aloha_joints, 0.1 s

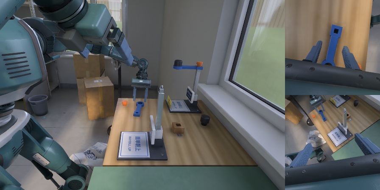R joints 69 55 -29 127 -76 84 7, 379 -132 410, 30 68 -67, 90 -43 -3, 110. L joints 75 61 -93 74 -66 72 -93, 481 351 73, -7 -43 -90, -99 15 0, 53. Torso joints 381. Base. Camera 446 -510 478, 5 92 -40, 100 -4 4
[1.310, 1.060, -1.624, 1.296, -1.152, 1.258, -1.620, 0.49, 1.211, 0.959, -0.514, 2.208, -1.330, 1.463, 0.120, 1.00, 0.381, 0.000, 0.000, 0.000]

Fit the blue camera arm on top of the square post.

[1.303, 1.058, -1.623, 1.284, -1.151, 1.259, -1.642, 0.49, 1.210, 0.960, -0.514, 2.209, -1.329, 1.463, 0.120, 1.00, 0.381, 0.000, 0.000, 0.000]
